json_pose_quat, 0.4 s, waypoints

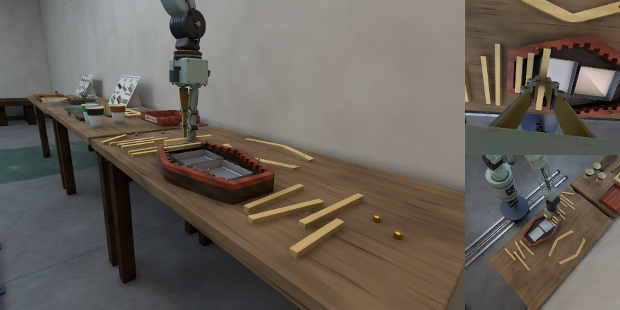R 765 34 110, 0 -2 -100, -6 -100 2, 17. Camera 273 -741 307, 64 71 -29, 75 -66 4
{"arm": {"position": [0.765, 0.034, 0.110], "rotation": [0.008, 1.000, -0.031, -0.001], "gripper": 0.017}}

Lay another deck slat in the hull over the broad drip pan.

{"arm": {"position": [0.766, 0.045, 0.094], "rotation": [0.000, 1.000, -0.030, 0.000], "gripper": 0.000}}
